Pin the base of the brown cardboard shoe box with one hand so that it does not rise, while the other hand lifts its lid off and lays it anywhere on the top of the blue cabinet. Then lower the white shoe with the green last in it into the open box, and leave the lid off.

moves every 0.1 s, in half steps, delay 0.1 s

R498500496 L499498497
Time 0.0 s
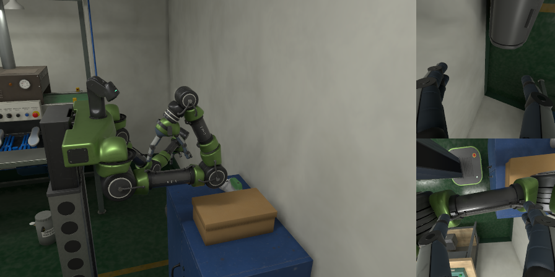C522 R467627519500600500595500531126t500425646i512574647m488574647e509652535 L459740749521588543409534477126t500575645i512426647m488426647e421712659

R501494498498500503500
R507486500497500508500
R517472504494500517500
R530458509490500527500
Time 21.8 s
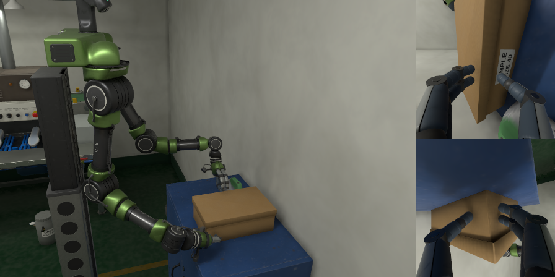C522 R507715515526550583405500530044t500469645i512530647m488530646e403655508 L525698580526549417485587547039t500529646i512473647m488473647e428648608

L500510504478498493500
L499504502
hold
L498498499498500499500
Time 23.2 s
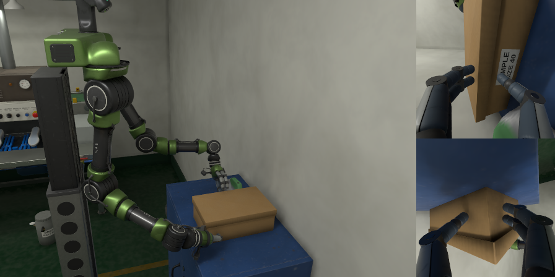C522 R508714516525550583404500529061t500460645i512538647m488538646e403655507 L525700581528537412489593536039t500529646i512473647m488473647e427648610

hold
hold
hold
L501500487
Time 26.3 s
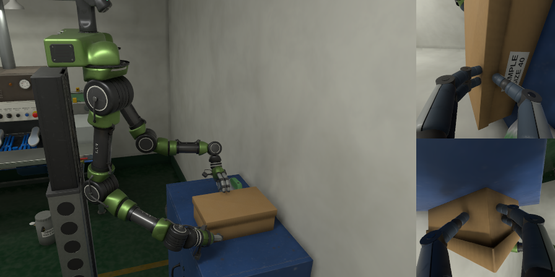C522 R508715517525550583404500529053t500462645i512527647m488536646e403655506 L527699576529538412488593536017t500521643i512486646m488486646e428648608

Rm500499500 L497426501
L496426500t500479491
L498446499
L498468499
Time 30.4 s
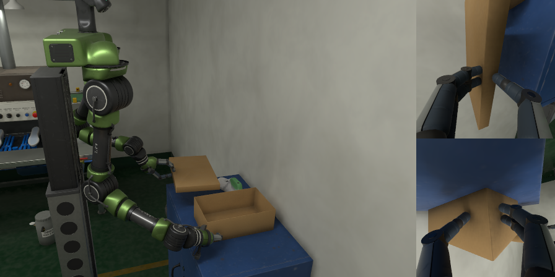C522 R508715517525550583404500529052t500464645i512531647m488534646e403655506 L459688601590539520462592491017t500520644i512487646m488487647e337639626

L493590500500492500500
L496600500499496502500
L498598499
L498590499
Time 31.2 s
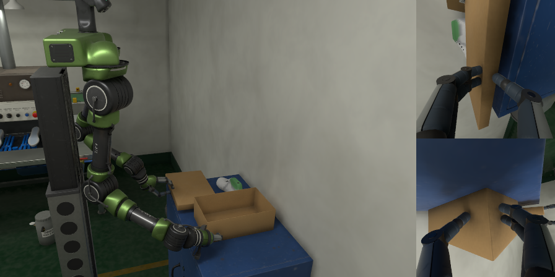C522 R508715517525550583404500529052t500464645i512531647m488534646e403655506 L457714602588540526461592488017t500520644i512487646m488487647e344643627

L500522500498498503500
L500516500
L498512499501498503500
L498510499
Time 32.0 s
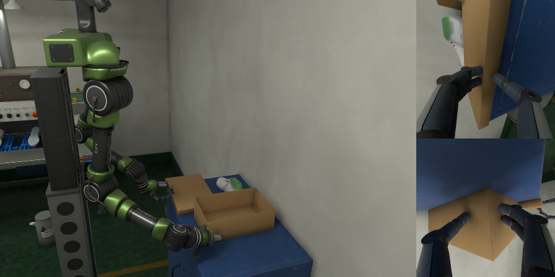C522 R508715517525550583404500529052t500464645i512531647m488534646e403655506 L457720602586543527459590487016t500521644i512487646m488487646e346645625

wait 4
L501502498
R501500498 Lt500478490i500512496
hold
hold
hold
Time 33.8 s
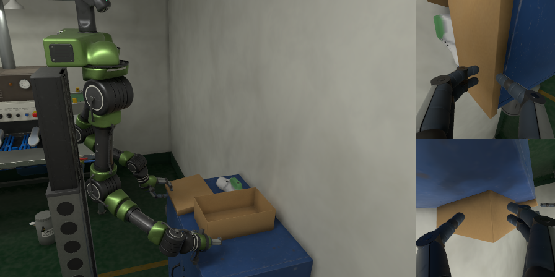C522 R507711506527551582404503529076t500453646i512546647m488546646e406655509 L454715601580555525448584483036t500530645i512477646m488477646e344644624

R538442411490514486500 L466464502495490523500t500508500i500487500
R537452431494516491500 L483464508489486531500t500501500m500495500
R530462453499514494500 L501460513483486537500t500499500
R517478473 L529452518477488535500
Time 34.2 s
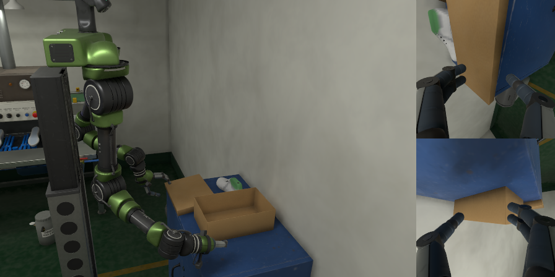C522 R512703492536553577407512534078t500452646i512546647m488547646e411656508 L448710600572564527440577478072t500546646i512457647m488457647e342643625

L552446526473490530500
R503496495500502500500 L579444536473490520500
L600446548475492513500
L616456560481494504500
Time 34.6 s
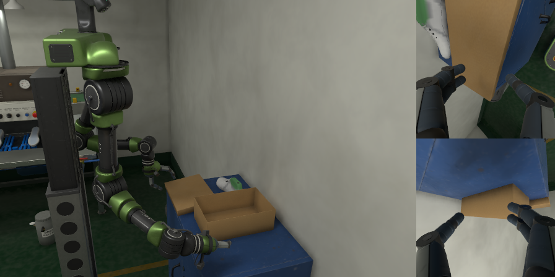C522 R515700488539552576408513538078t500452646i512547647m488547646e412656507 L454702604558579522429561465072t500545646i512456647m488456647e349649608

L623468567484496499500
L628480570489498495500
L629488569492500495500
L630496567492502495500
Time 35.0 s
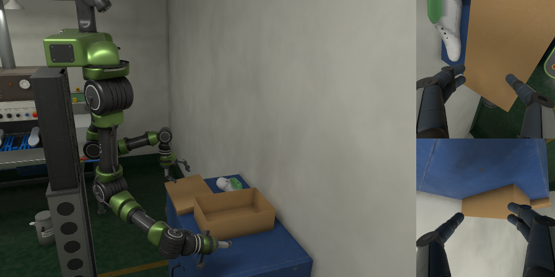C522 R515700488539552576409513538078t500452646i512547647m488547646e412656507 L473697613556581515429556457072t500545646i512456647m488456647e370656601

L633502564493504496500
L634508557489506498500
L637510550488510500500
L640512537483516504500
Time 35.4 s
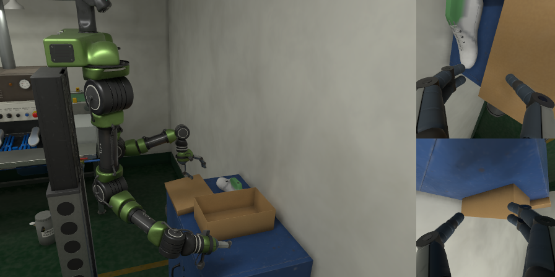C522 R515700488539552576409513538078t500452646i512547647m488547646e412656507 L494697623558581510430556456072t500545646i512456647m488456647e392657605

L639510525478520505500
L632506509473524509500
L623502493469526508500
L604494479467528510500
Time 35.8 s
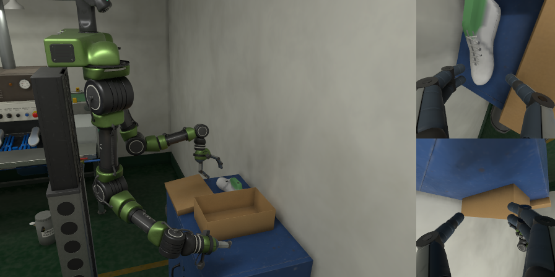C522 R515700488539552576409513538078t500452646i512547647m488547646e412656507 L517699628556583495424549457072t500545646i512456647m488456647e417652613

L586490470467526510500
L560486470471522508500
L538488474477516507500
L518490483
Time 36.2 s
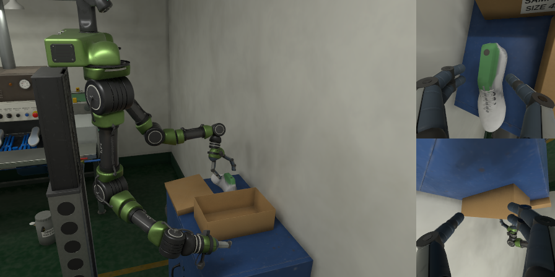C522 R515700488539552576409513538078t500452646i512547647m488547646e412656507 L532699624549583473416538461072t500545646i512456647m488456647e437642619

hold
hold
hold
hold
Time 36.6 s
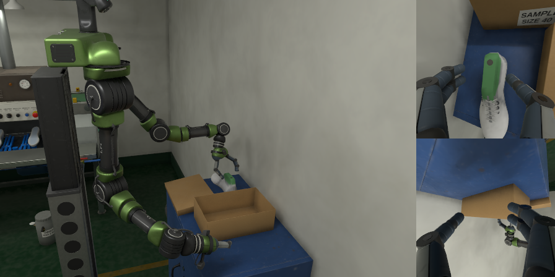C522 R515700488539552576409513538078t500452646i512547647m488547646e412656507 L535698622547582466414534462072t500545646i512456647m488456647e441639621

hold
hold
L497498501
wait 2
R497494501 L497494501
R497482501e501484498 L497482501e503480502
R497468501e501468498 L497468501e503466502
R498460499e501460498 L497460501e503456502
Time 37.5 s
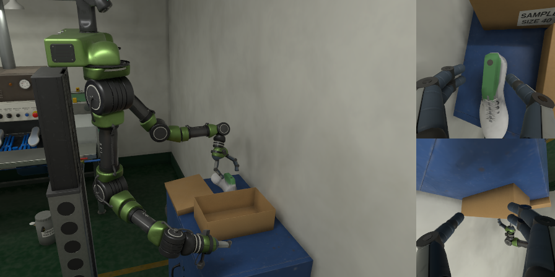C522 R515699488539552576409513538078t500452646i512547647m488547646e412656507 L535697622547582466414534462072t500545646i512456647m488456647e441638621

R498468499e501466498 L497466501e503464502
hold
hold
R497496501
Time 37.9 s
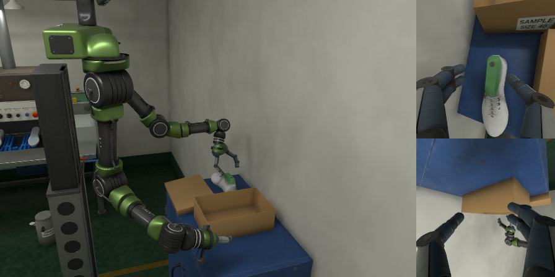C522 R515694488539552576409513538078t500452646i512547647m488547646e412651507 L535692622547582466414534462072t500545646i512456647m488456647e441633621

hold
hold
hold
L483500489501500498500
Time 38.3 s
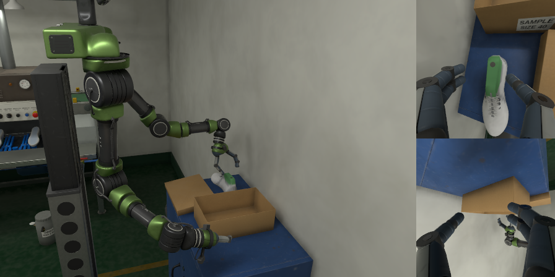C522 R515694488539552576409513538078t500452646i512547647m488547646e412650507 L535691622547582466414534462072t500545646i512456647m488456647e442632621

L468502475500500496500
L444504457503500492500
L429502445503500488500
L417510437504500486500
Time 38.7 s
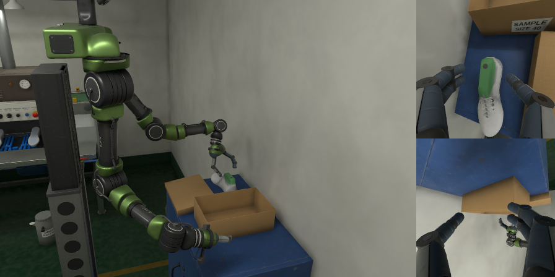C522 R515694488539552576409513538078t500452646i512547647m488547646e412650507 L530692618549581467415536463072t500545646i512456647m488456647e437636619

L415518436504500486500
L420532439504502486500
L427544444504502486500
L434552448503500488500
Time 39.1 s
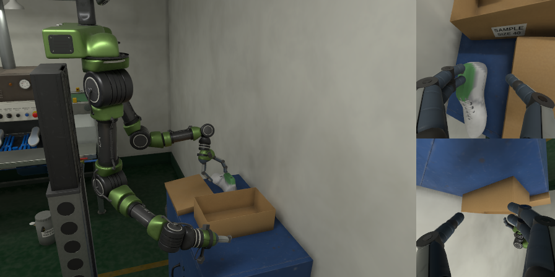C522 R515694488539552576409513538078t500452646i512547647m488547646e412650507 L517695608555578469418544464072t500545646i512456647m488456647e419645612

L439554454502500489500
L452550464
L463546476502500494500
L475540487
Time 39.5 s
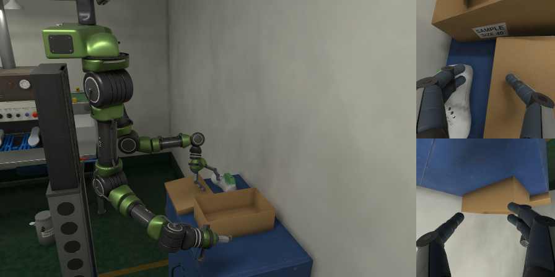C522 R515694488539552576409513538078t500452646i512547647m488547646e412650507 L509704601559575470420548464072t500545646i512456647m488456647e406649607

L481538493
L488530497
L492522497
L494512498
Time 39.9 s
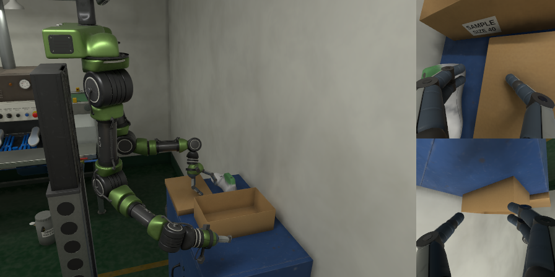C522 R515694488539552576409513538078t500452646i512547647m488547646e412650507 L506709599560574470421550465071t500545646i512456647m488456647e402650606

Lt500501500
hold
Lt500504500
hold
Lt500506501
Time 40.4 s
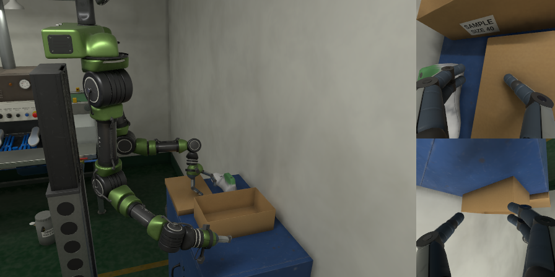C522 R515694488539552576409513538078t500452646i512547647m488547646e412650507 L506710599559575470420549465068t500542645i512456647m488456647e402650606

L500504500
L506504502t500507501
L513504501
L523504501t500507500
L533506500t500506500
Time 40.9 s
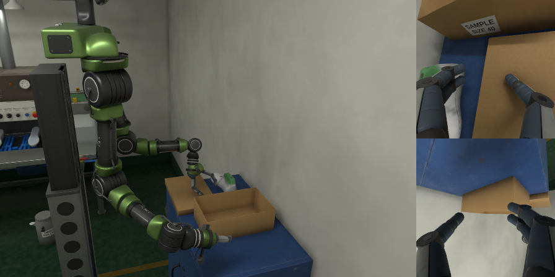C522 R515694488539552576409513538078t500452646i512547647m488547646e412650507 L507709599559575470420549465071t500545646i512456647m488456647e403650607

L538506500501500498500
L538504500
L529492502t500502501
L518474505
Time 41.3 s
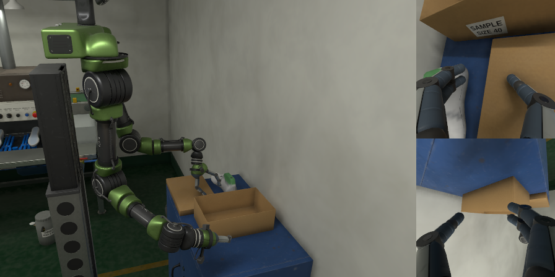C522 R515694488539552576409513538078t500452646i512547647m488547646e412650507 L512709599559575470420548465074t500547645i512456647m488456647e409649607

L510454506502498494500t500501501
L506438516501496491500t500498500
L507438538497494486500t500496500
L512448562495496482500t500496499
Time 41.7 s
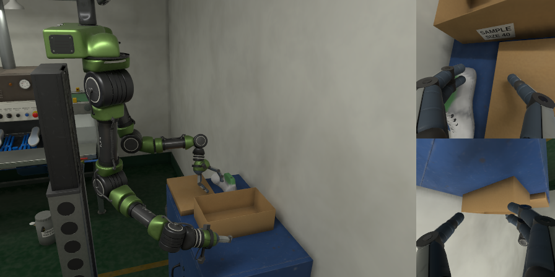C522 R515694488539552576409513538078t500452646i512547647m488547646e412650507 L514703601561574471422551464075t500548646i512456647m488456647e409649608

L520462591492500483500
L529472611492504490500
L536484623493508503500
L540492623495508516500
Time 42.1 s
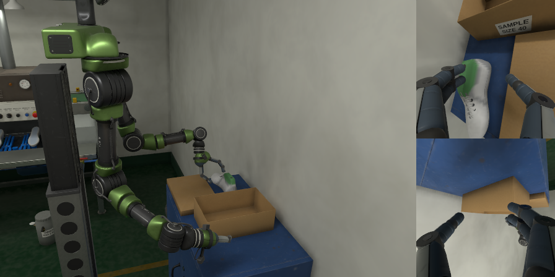C522 R515694488539552576409513538078t500452646i512547647m488547646e412650507 L518697615566568468426555462071t500545645i512456647m488456647e411648611

L540498611496506528500
L537500590499504535500
L528500563502502534500
L520498536502502530500
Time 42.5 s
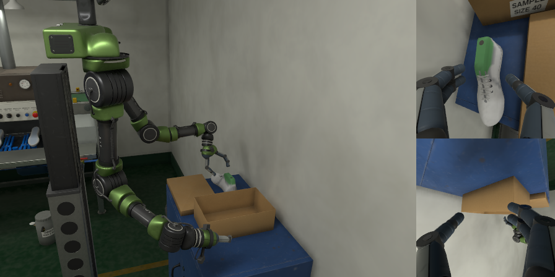C522 R515694488539552576409513538078t500452646i512547647m488547646e412650507 L524697632555575464417543464071t500545645i512456647m488456647e427641621

L510498518504500519500
hold
hold
hold
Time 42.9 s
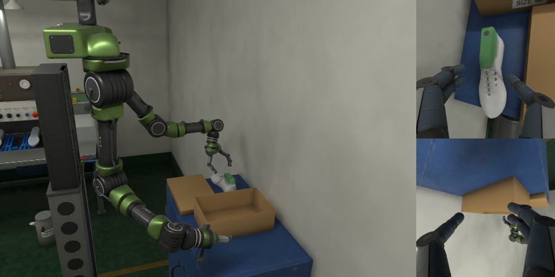C522 R515694488539552576409513538078t500452646i512547647m488547646e412650507 L526697635546581465413534465071t500545645i512456647m488456647e437634626

hold
hold
L502514497t500497500i500502500m500502500
L506534494t500488499i500509499m500509499
L511556490t500497500i500502500m500502500
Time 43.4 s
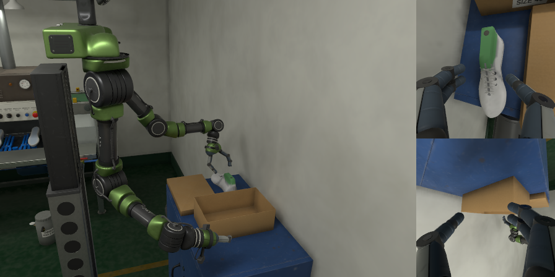C522 R515694488539552576409513538078t500452646i512547647m488547646e412650507 L526697635546582465413534465071t500544645i512456647m488457647e437634626

L515570488t500487498i500510499m500511499
L516572486500498500500t500504500i500498500m500498500
L515566488t500504501i500498500
L511550490
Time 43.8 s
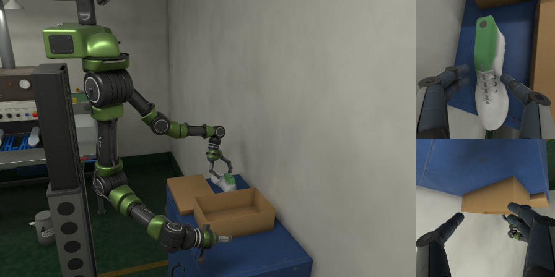C522 R515694488539552576409513538078t500452646i512547647m488547646e412650507 L529707634546581465413534464053t500534644i512464646m488465646e442631627

L507536493500500500500
L502520494
hold
hold
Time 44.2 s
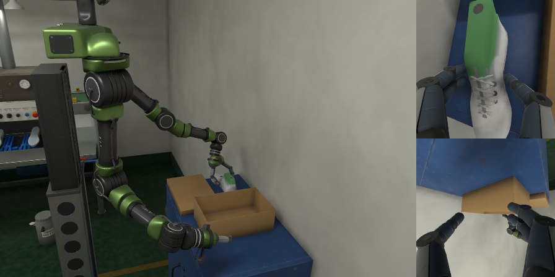C522 R515694488539552576409513538078t500452646i512547647m488547646e412650507 L530715632546581465413534464064t500542646i512460646m488460646e448625629

hold
hold
Lt500496499i500504500m500504500
Lt500495499i500505500m500505500
Lt500501500i500505500
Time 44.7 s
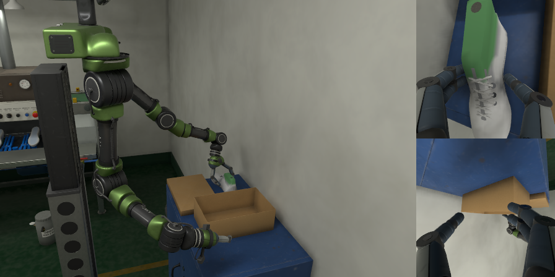C522 R515694488539552576409513538078t500452646i512547647m488547646e412650507 L530715632546582465413534464062t500540645i512461646m488461646e448625629

Lt500501500i500505500m500505500
Li500505500m500505500
Li500505500
Li500505500m500505500
Li500505500m500499500
Lt500494500i500503500m500503500
Lt500482497i500510498m500511498
Lt500473494i500518495m500519496
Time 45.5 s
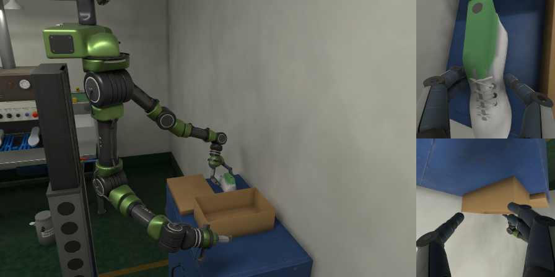C522 R515694488539552576409513538078t500452646i512547647m488547646e412650507 L531715632546582465413534464056t500541645i512469647m488467646e448625629

Lt500473493i500521494m500520495
Lt500473493i500523494m500523494
Li500523494m500523494
hold
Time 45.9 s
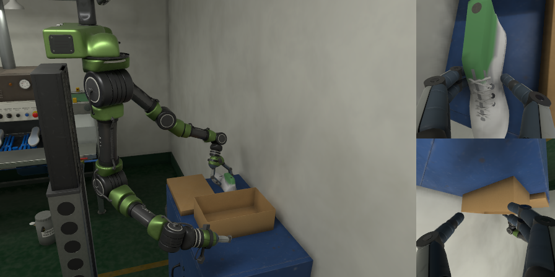C522 R515694488539552576409513538078t500452646i512547647m488547646e412650507 L530715632546582465413534464047t500535644i512471646m488470646e448625629

L497490501
L497478498
L497456493500498500500
L499436487500494500500
L502412475499486497500t500476493i500516494
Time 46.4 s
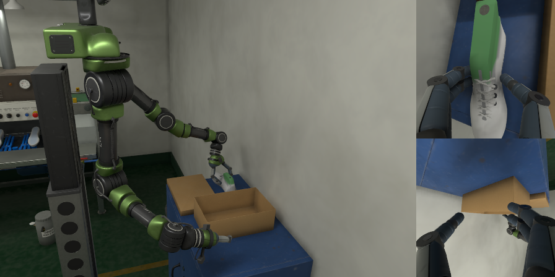C522 R515694488539552576409513538078t500452646i512547647m488547646e412650507 L530713632546582465413533464042t500534644i512476646m488473646e446627628

L503394459499478497500t500473492i500517495m500523493
L502376442499472497500
L503366433501466498500
L503370428500466500500
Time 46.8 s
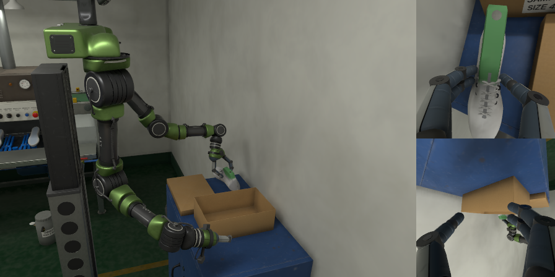C522 R515694488539552576409513538078t500452646i512547647m488547646e412650507 L531699627549582470417534455039t500532644i512478646m488474646e438635622

L504382434498466499500
L502408449498474499500
L501436465498482499500
L497464482
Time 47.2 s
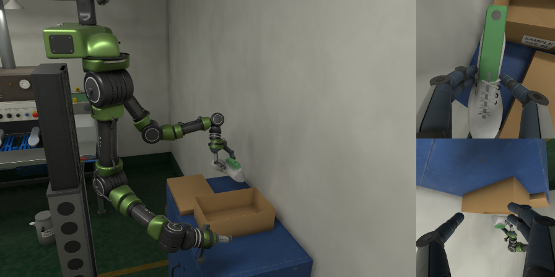C522 R515694488539552576409513538078t500452646i512547647m488547646e412650507 L533681617554582480427534441039t500532644i512478646m488474647e432639616

hold
hold
hold
hold
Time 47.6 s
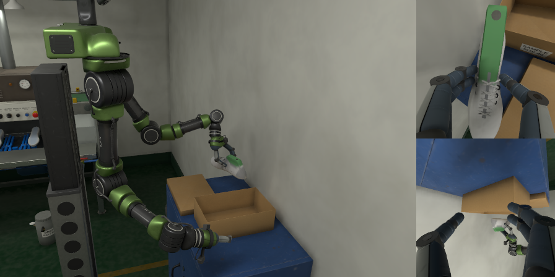C522 R515694488539552576409513538078t500452646i512547647m488547646e412650507 L533677614555582482429533438039t500532644i512478646m488474647e432640615

L498494492500496500500
L500492481498490499500
L500492462497480501500
L501492446496472502500
